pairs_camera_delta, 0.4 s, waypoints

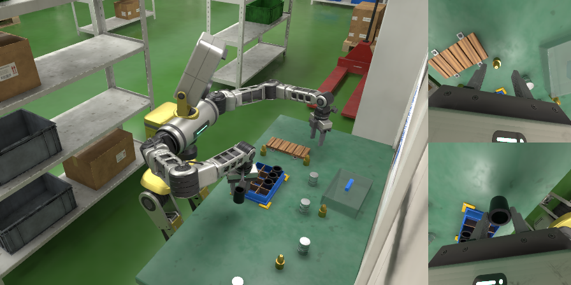R 99 187 1373, -4 74 67, -99 7 -14, 45. L 476 -13 1642, 0 82 57, 33 54 -78, 55. Base. Camera 1059, 1 -82 -57

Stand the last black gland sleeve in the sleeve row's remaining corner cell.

R: position x=+108 y=-34 z=+80 rotation rx=+0.2 ry=+0.4 rz=-0.4 grip=-10 | L: position x=+0 y=+0 z=+0 | base forward=+0 left=+0 turn_left=+0.0
